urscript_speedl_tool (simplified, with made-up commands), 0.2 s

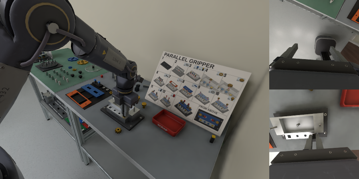R -30 427 480, -1 100 6, 76 5 -65, 11. L -651 264 671, 0 100 0, 91 0 -41, 110. Base. Camera 494, 2 53 85, 100 -4 0

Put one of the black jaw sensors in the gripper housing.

right: speedl(in_tool([0.004, -0.005, 0.020, -0.21, -0.16, 0.01]), a=5)
right: rq_move(255)
left: speedl(in_tool([0.000, 0.000, 0.000, 0.00, 0.00, 0.00]), a=5)
left: rq_move(0)
set_base([0.000, 0.000, 0.00])
